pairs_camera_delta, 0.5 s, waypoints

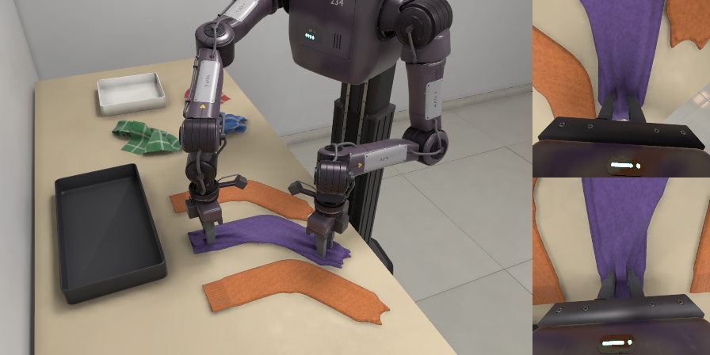R -141 141 1131, 0 80 60, 37 55 -75, 22. L 139 166 1096, 0 80 60, 59 -48 65, 23. Base. Camera 803, 0 -80 -60

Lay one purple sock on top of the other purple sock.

R: position x=+1 y=+2 z=+1 grip=+23 | L: position x=+0 y=+1 z=+1 rotation rx=-0.2 ry=+0.0 rz=+0.0 grip=+22 | base forward=+0 left=+0 turn_left=+0.0
